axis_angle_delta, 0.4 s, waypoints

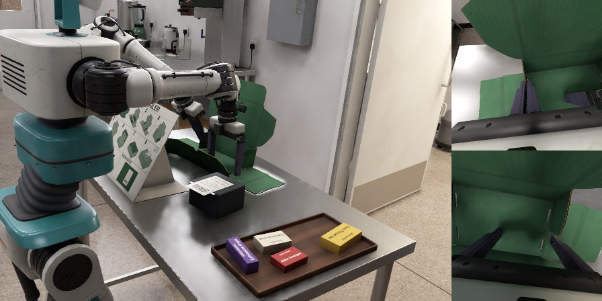R 574 -54 15, 0 0 -100, 1 -100 0, 127. L 615 124 64, 51 1 -86, 0 -100 -1, 4. Base. Camera -368 -1053 573, 65 68 -34, 74 -67 7

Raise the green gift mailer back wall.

right position: 0.0 -0.3 -1.9; rotation: -0.09 0.16 -0.98 1.5; gripper: 12.8
left position: -0.7 -0.4 -4.0; rotation: -0.22 0.90 -0.38 1.3; gripper: 0.5
base: 0.0 0.0 0.0
